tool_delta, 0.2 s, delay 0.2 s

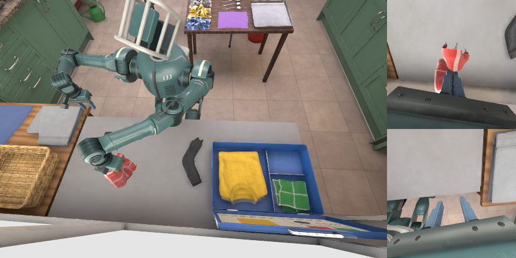R -613 767 545, 0 100 0, -100 0 -6, 40. L -352 687 186, -9 100 1, 96 9 -27, 2. Base. Camera 1725, -4 89 46, 100 5 0

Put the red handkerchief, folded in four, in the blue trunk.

R500500500 L500500500500500500498 B495552514
